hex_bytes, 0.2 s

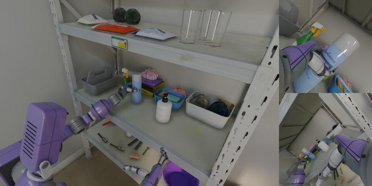R 30 545 406, -42 13 90, 90 -8 43, 96, tips 15 -36 107, 21 129 107, 4 130 108, -13 130 105. L -5 580 1054, 95 7 31, 30 14 -94, 57, tips 17 -9 125, 20 -82 125, 4 -81 125, -12 -78 121. Camera 1661, 1 51 86, 100 -3 0

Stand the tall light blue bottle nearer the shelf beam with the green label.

80080080080080080000080080080080080080080080080080080080087480F7CA8008008008F4800800800800800800800800800800800800
